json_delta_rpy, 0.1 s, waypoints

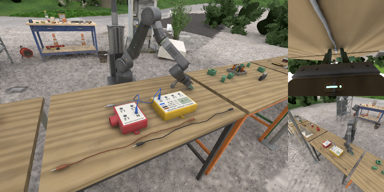R 478 381 15, 2 76 -65, -100 2 0, 28. Base. Camera 1109 -349 506, -73 39 -56, 43 90 6

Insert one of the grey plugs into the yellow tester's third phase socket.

{"arm": {"position": {"x": -0.1, "y": -0.6, "z": -1.0}, "rotation": {"roll": -0.1, "pitch": 0.0, "yaw": 0.0}, "grip": 0.00}, "base": {"forward": -0.2, "left": 0.2, "turn_left": 0.0}}
